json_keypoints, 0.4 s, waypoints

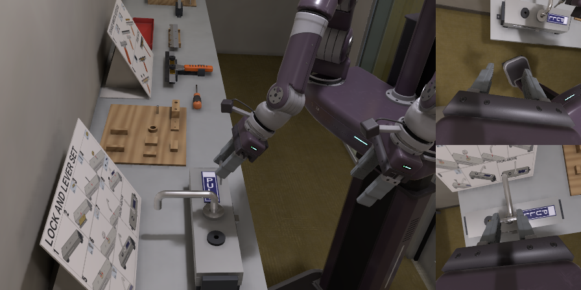R 478 -36 230, 47 -26 -84, -43 -90 4, 35. L 348 254 345, 22 -29 -93, -53 -84 14, 60. Base. Camera 969 685 879, -46 -69 -56, -86 50 8
{"right": {"points": [421.5, -4.4, 331.2, 489.8, -11.3, 229.0, 466.0, -60.7, 231.2]}, "left": {"points": [321.9, 288.3, 457.4, 326.8, 220.5, 350.8, 368.7, 287.4, 340.0]}, "base": [0.0, 0.0, 0.000]}

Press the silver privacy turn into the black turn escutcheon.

{"right": {"points": [447.9, 63.0, 288.6, 515.7, 44.0, 190.9, 507.0, 25.4, 190.6]}, "left": {"points": [321.3, 289.5, 457.3, 326.3, 221.5, 350.8, 368.2, 288.3, 339.9]}}
